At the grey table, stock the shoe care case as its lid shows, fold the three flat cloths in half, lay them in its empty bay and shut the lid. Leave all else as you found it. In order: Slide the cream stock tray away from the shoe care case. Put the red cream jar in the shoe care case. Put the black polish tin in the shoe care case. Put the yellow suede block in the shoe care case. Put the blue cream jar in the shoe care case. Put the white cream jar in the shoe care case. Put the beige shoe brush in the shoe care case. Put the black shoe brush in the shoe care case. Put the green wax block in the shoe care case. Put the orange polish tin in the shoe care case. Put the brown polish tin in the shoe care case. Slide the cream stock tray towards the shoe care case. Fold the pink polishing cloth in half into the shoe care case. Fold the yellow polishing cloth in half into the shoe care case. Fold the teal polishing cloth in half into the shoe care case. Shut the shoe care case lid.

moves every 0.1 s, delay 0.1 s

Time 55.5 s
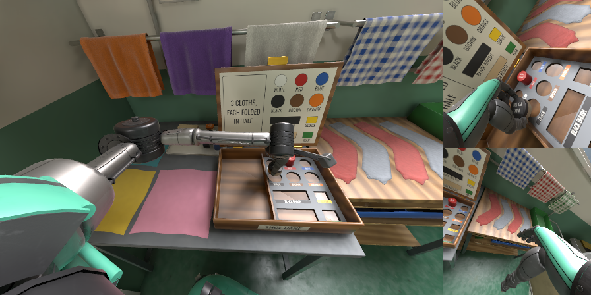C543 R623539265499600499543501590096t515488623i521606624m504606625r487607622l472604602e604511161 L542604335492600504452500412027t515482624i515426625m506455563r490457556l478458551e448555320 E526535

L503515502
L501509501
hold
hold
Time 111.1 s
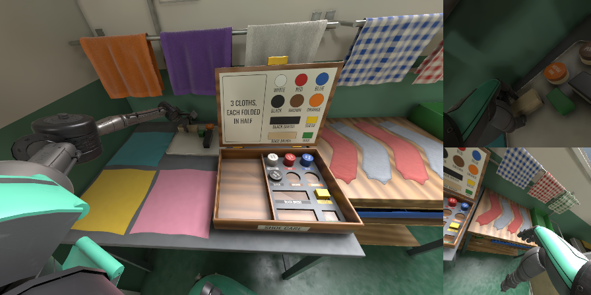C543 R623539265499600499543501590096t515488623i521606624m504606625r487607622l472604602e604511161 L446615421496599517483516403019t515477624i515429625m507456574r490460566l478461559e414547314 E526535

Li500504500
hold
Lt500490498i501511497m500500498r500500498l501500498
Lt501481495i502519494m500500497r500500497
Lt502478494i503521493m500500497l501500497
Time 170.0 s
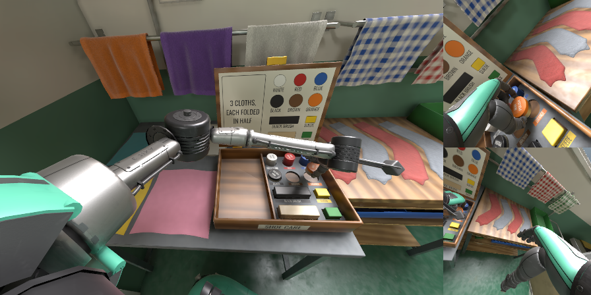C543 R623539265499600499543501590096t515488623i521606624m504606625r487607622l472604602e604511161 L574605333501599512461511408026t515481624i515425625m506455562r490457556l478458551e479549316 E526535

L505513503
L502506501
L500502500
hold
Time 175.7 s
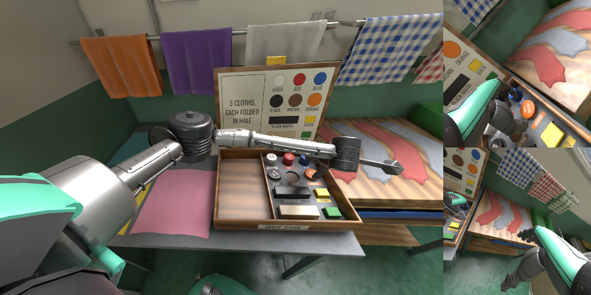C543 R623539265499600499543501590096t515488623i521606624m504606625r487607622l472604602e604511161 L574604334501599512461511408035t515488624i515419626m506457574r490460566l479461559e479549315 E526535

L477488500
L469488501499498500500
L463489501499498500500
L457490502
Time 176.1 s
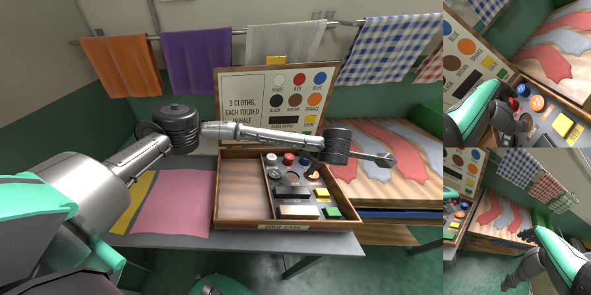C543 R623539265499600499543501590096t515488623i521606624m504606625r487607622l472604602e604511161 L565598333502599511463511408036t515488624i515418626m506457574r490460566l479461559e471547319 E526535

L452491502499499499500t501501500i500499500e453494509
L448493503e449493506
L447494503499499500500t500501500e447493502
L447494503499499500500
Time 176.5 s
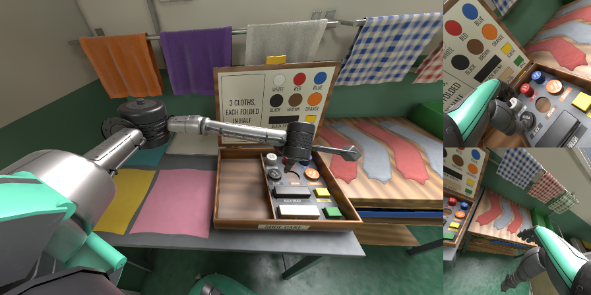C543 R622539265499600499543501590096t515488623i521606624m504606625r487607622l472604602e604511161 L546594334504599510465511407036t515489624i515418626m506457574r490460566l479461559e451545323 E526535

L447495503499498500500t500501500
L449497503
L452498504499499500500t500501500i500499500
L454499504499499499500
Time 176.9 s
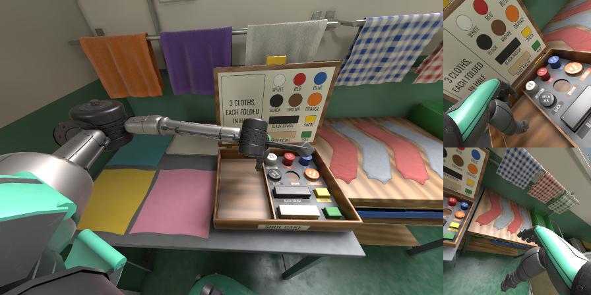C543 R623539265499600499543501590096t515488623i521606624m504606625r487607622l472604602e604511161 L524592335504599510467510406037t515489624i515417626m506457574r490460566l479461559e429543320 E526535

L456500505t500501500i500498500e455492479
L455501507500498500500i500499500
L454501509499498500500t500502500i500499500
L453501512499499499500t500501500
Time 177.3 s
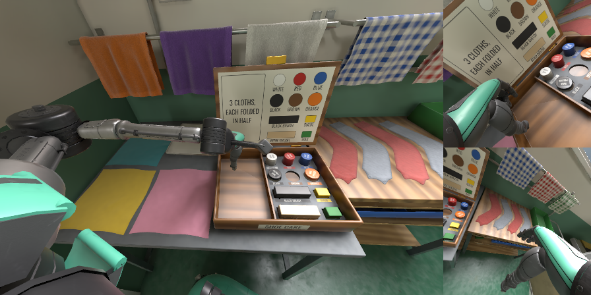C543 R622539265499600499543501590096t515488623i521606624m504606625r487607622l472604602e604511161 L505592337505599509469510406039t515490624i515416626m506457574r490460566l479461559e409541311 E526535

L453501514499499499500t500501500i500499500
L453502515t500501500
L455501516500498499500i500498500
L458501517t500501500
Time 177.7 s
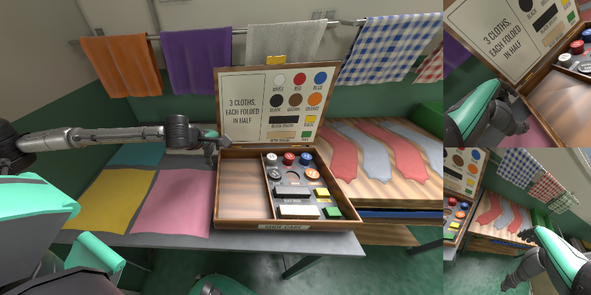C543 R623539265499600499543501590096t515488623i521606624m504606625r487607622l472604602e604511161 L485593343506599508470510405040t515491624i515415626m506457574r490460566l479461559e391538295 E526535

L460502518499499499500t500502500
L464503520499499499500t500501500
L468502521500498499500t500501500i500499500
L473503520
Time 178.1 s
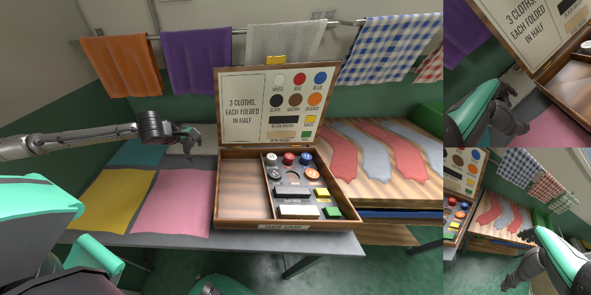C543 R622539265499600499543501590096t515488623i521606624m504606625r487607622l472604602e604511161 L468594350508599507472509404043t515493625i515414626m506457574r490460566l479461559e383535282 E526535

L478503521500498499500
L483504525500497499500
L486505531500497499500
L488508536501496499500
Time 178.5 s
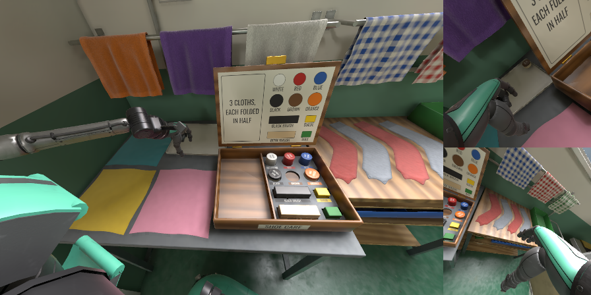C543 R622539265499600499543501590096t515488623i521606624m504606625r487607622l472604602e604511161 L458595360509599508475510404043t515493625i515413626m506457574r490460566l479461559e382534280 E526535

L489509541501496499500
L491510544501496499500
L493510546501496498500
L495511545501496498500
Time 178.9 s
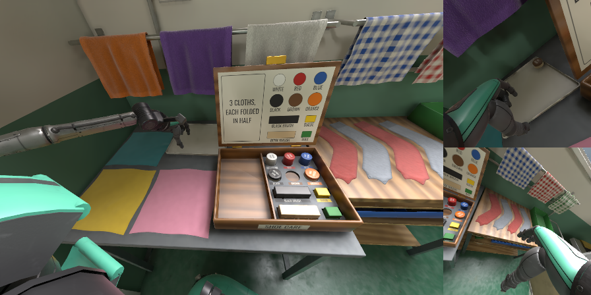C543 R622539265499600499543501590096t515488623i521606624m504606625r487607622l472604602e604511161 L453599377510599508481510402043t515493625i515413626m506457574r490460566l479461559e386537288 E526535

L498510543502496499500e520505526
L503510540e523504527
L509509538501499499500
L518512536
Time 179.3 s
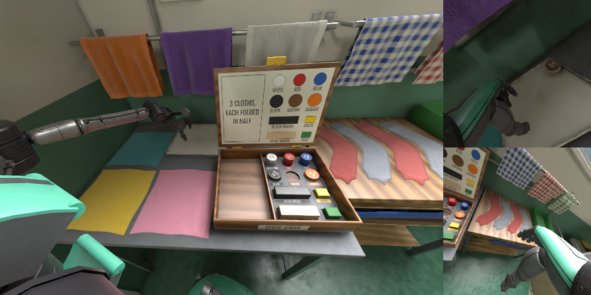C543 R623539265499600499544501590096t515488623i521606624m504606625r487607622l472604602e604511161 L452604395512599510485512402043t515493625i515413626m506457574r490460566l479461559e395540299 E526535

L527511535501500499500
L533509530501501499500
L536507523
L540504515
